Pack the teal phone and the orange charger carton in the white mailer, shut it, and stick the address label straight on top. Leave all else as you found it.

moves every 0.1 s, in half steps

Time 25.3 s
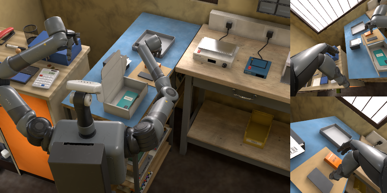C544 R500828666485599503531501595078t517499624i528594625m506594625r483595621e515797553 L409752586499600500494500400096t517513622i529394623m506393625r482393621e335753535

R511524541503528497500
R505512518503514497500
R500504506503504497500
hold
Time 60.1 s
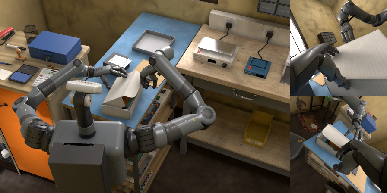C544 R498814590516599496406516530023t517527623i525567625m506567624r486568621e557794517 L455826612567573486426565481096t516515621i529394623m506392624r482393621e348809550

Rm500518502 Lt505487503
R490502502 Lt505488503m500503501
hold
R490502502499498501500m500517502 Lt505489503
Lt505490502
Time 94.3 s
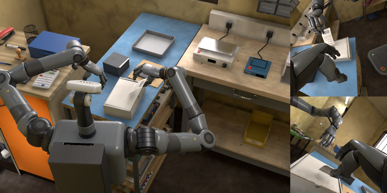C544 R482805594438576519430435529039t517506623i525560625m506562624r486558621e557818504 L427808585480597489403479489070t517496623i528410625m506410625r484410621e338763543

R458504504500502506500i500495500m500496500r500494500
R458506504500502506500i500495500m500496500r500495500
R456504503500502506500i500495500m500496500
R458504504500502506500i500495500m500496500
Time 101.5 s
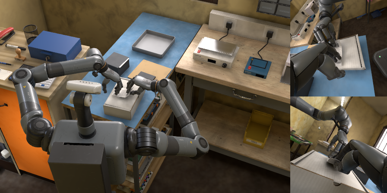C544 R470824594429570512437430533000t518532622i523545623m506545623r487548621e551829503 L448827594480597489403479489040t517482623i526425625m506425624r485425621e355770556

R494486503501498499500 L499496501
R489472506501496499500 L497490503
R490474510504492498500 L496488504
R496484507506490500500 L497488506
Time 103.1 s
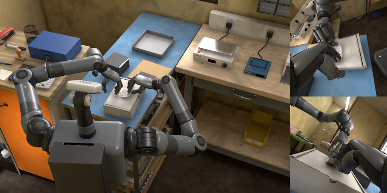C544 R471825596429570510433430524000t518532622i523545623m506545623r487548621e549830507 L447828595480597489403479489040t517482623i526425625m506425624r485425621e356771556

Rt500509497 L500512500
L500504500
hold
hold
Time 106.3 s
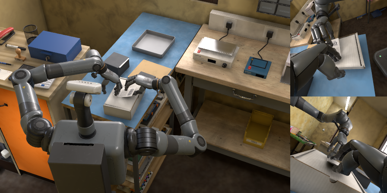C544 R471824595429570510433430524025t517522624i525564624m506564624r486564621e549830507 L447829594481598490403480489042t517482623i526425625m506422625r485425621e354771556

Rt500505500 L521502566m500502500
Rt500505500 L518512552
Rt500504500 L509518525
Rt500503500 L500516508
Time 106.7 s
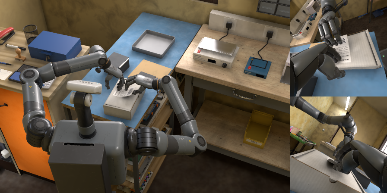C544 R471824595429570510433430524019t517528624i525564624m506564624r486564621e549829507 L450829604481598489403480489037t517482623i526427625m506428624r485425621e362774559

Lm500496501
L494504500i500498500m500495501
L494494495
L493494478m500495501e481488491
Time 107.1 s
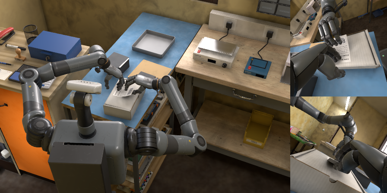C544 R471825596429570510433430524018t517530624i525564624m506564624r486564621e549829507 L450829604481597489403479489040t517482623i526425625m506424625r485425621e362774559

L490498464e477486490
L492512471m500499500e480498492
L497522486m500501500e491504497
L497522494m500501501
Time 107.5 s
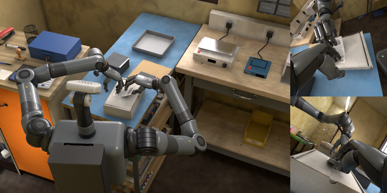C544 R471824595429570510433430524018t517530624i525564624m506564624r486564621e549829507 L449829599482598490403480488039t517482623i526426624m506425623r485425621e358772557

L497520497
hold
Lm500498502
Lm500497502
hold
Li500497501m500496503
hold
R499502504 Li500496501m500495503
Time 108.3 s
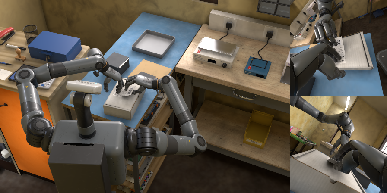C544 R471824595429570510433430524018t517530624i525564624m506564624r486564621e549829507 L449829599482598491403481488038t517482623i526427625m506427624r485425621e358772557

L494520497
Lm500495503
Li500496500
Li500495500m500494503
hold
R504504501
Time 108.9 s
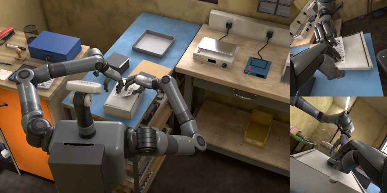C544 R471824595429570510433430524018t517530624i525564624m506564624r486564621e548830507 L449829599482598491402481488040t517482623i526424625m506426624r485425621e358772557

R511506500
R520508496 Lm500493503
R525506493
R529502492
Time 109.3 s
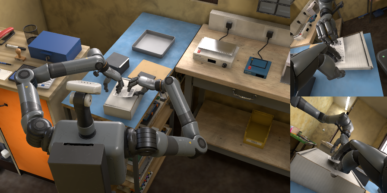C544 R476826594429570510433430524018t517530624i525564624m506564624r486564621e549830505 L449829599482598491402481488040t517482623i526424625m506426624r485425621e358772557

R531498493 Li500498500
R523500496 Lm500492504
R510502498
R501500501
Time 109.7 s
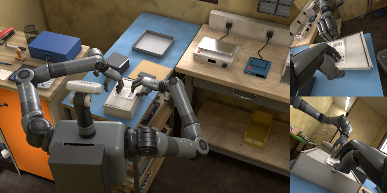C544 R480825593429570510433430524018t517530624i525564624m506564624r486564621e550830502 L449829599482598491403481488040t517482623i526423624m506426624r485425621e358772557

Li500499501
Li500500501m500491504
R500502503
Li500501500m500490503
Lm500490503
R503500503
R518496498 Li500502499
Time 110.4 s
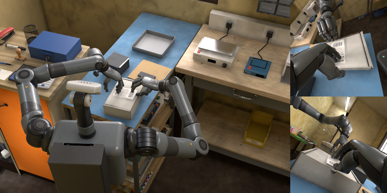C544 R480825593430570510433430524018t517530624i525564624m506564624r486564621e550830502 L449829599482598491402481488040t517482623i526423625m506426625r485425621e358772557

R538490494499500499500e514486488 L494520497m500489503
R558482494501502493500e522474482 L498508496
R571476494504506487500 L504496496
R575470496504508481500 L519498491
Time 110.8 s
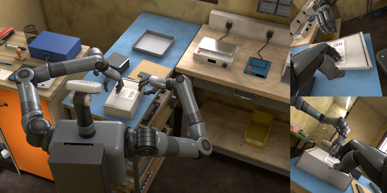C544 R491822591433574512430433525018t517530624i525564624m506564624r486564621e554825499 L449828599481598490403480488041t517482623i526425624m506422626r485425621e358771557

R572468496506508479500 L531504488
R559474498506506481500 L525516491
R541484500504504487500 L511524497m500496500
R520492502501502493500 Lm500496500
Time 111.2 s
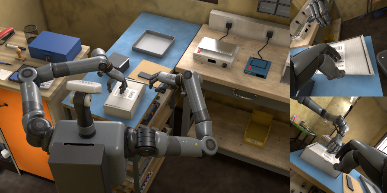C544 R504816590444581518423441526018t517530624i525564624m506564624r486564621e558819496 L454829597481598490403480488040t517482623i526425624m506424625r485425621e361772558

R506500503
L500506497m500494502
L507496495
L519496491
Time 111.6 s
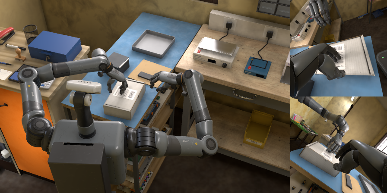C544 R505816591445582518422442526018t517530624i525564624m506564624r486564621e559818496 L454829597481598490403480488041t517482623i526425624m506422625r485425621e362772559

L529502489
L524514492m500498501
L511522497m500499500
L501520499m500497501
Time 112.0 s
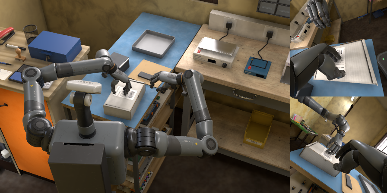C544 R505816591445582518422442526018t517530624i525564624m506564624r486564621e559818496 L459829595481598490403480488040t517482623i526425624m506425624r485425621e365772560

L499516499
L500504497m500495503
L505494494
L519496491e519492504
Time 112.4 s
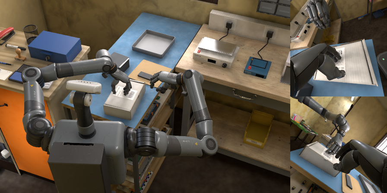C544 R505816591445582518422442526018t517530624i525564624m506564624r486564621e559818496 L459829595481598489403480488040t517482623i526425624m506424625r485425621e365772560

L531502490m500496501e527494506
L524512492
L511520497
L501520499m500496501
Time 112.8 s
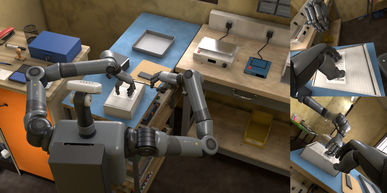C544 R505816591445582518422442526018t517530624i525564624m506564624r486564621e559818496 L464830593481598490403480488039t517482623i526425624m506427624r485425621e369772561

L499514499
L500504497
L505494494m500493503
L519494491m500493502
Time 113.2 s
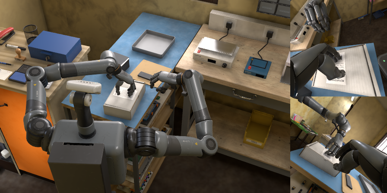C544 R505816591445582518422442526018t517530624i525564624m506564624r486564621e559818496 L465829593481598489403480489040t517482623i526425624m506425625r485425621e369772561

L529502489m500495501
L524512492
L511520497
L501520499m500496501
